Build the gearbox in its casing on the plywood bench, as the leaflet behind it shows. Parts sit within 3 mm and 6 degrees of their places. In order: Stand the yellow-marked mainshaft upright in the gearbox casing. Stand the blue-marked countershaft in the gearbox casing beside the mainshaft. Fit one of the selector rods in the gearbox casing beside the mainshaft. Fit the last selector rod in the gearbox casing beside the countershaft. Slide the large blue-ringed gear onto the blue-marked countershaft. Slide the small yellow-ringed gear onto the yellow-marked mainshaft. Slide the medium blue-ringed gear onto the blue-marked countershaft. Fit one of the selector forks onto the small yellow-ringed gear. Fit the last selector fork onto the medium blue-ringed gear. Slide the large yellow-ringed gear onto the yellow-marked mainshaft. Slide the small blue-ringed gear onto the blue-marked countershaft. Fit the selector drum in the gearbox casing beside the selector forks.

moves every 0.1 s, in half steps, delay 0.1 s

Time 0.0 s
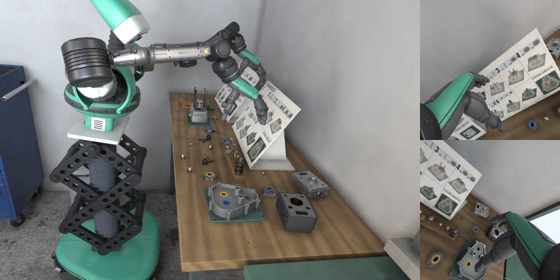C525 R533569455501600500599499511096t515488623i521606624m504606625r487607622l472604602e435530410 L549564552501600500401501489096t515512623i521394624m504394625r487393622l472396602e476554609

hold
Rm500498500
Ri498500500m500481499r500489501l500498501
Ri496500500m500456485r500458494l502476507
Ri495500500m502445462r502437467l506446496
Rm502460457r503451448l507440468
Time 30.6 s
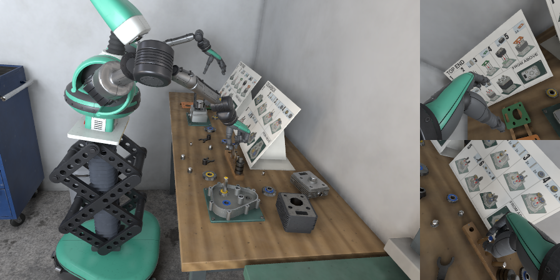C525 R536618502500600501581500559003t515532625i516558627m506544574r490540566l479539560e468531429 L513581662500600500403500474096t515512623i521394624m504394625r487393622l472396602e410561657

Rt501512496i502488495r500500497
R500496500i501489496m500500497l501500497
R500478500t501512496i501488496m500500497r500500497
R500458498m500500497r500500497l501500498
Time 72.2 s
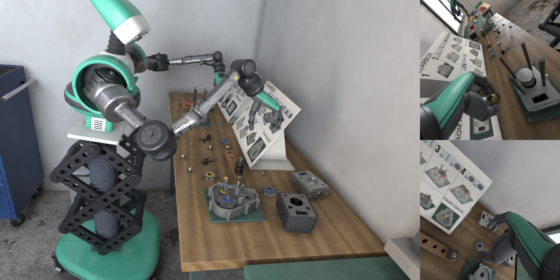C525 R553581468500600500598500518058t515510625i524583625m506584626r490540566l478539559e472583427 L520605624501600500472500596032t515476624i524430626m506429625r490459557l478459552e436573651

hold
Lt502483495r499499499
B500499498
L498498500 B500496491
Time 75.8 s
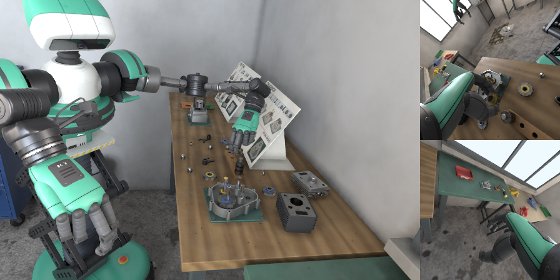C525 R459581335500600500586500449058t515510625i524583625m506584626r490540566l478539559e371583358 L533603463500600500540500592032t517477624i524430625m506430625r490457556l478458551e493574544

L469506406500494500500
L468512409500494500500
L470516418e509506455
L478520438498496500500
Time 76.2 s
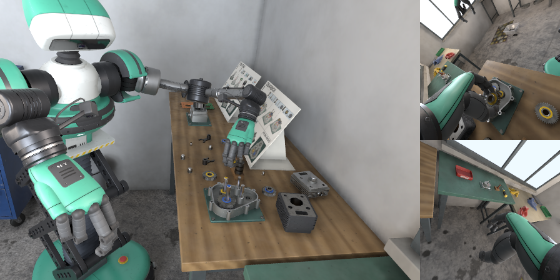C525 R459581335500600500586500449058t515510625i524583625m506584626r490540566l478539559e371583358 L527605444500600500537500593032t516477624i524430625m506430625r490457556l478458551e496576533

L488518461
L493512482
hold
hold
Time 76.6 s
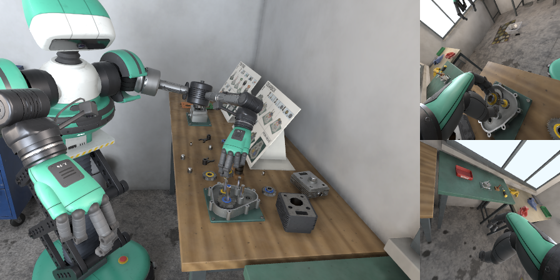C525 R459581335500600500586500449058t515510625i524583625m506584626r490540566l478539559e371583358 L525608438500600500536500593032t516477624i524430625m506430625r490457556l478458551e497577530

hold
hold
L498508500498500500500
L496516499496500497500
L498520500t500483496
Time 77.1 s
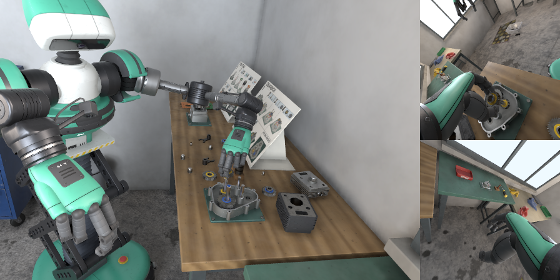C525 R459581335500600500586500449058t515510625i524583625m506584626r490540566l478539559e371583358 L525609438500600499536501593032t516477624i524430625m506430625r490457556l478458551e496578531

L500518500
L500524500
L500530500
L500534502
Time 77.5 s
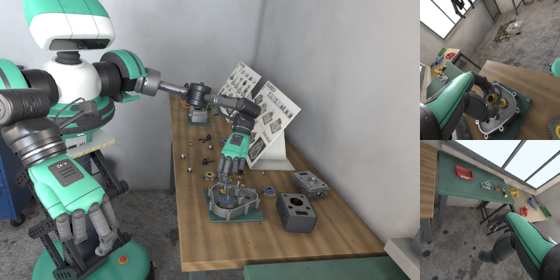C525 R459581335500600500586500449058t515510625i524583625m506584626r490540566l478539559e371583358 L525614438501600498536501593032t516477624i524430625m506430625r490457556l478458551e496580532

L500534500
L500534500
L500532500
L500524500
